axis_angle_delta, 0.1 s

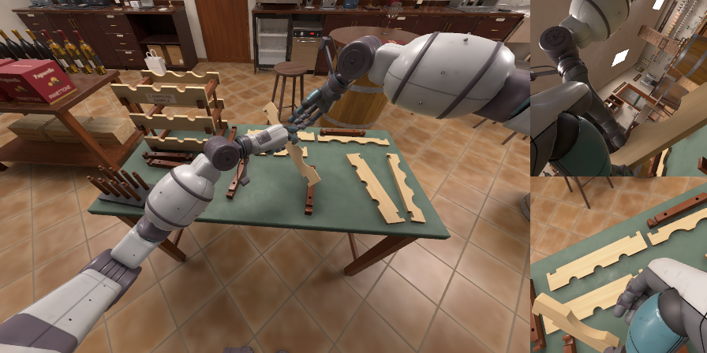R 781 -56 230, -19 74 -65, 63 -42 -65, 43, tips 21 26 153, 30 90 154, 6 90 154. L 721 -33 176, 64 -45 -62, -15 72 -67, 25, tips 21 -32 153, 30 -77 154, 6 -77 154. Base. Head 5 50. Camera 212 6 591, 64 5 -77, 8 -100 0

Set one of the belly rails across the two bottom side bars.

right position: 0.0 0.4 -0.4; rotation: -0.09 -0.64 0.76 0.1; gripper: 3.9; thumb: 0.0 0.3 0.0; index: 0.0 -0.3 0.0; middle: 0.0 -0.3 0.0
left position: 0.0 0.0 0.0; gripper: 1.1; thumb: 0.3 -3.0 -0.9; index: 0.0 1.6 -0.6; middle: 0.0 1.1 -0.5
base: 0.0 0.0 0.0
head: -0.1 0.0
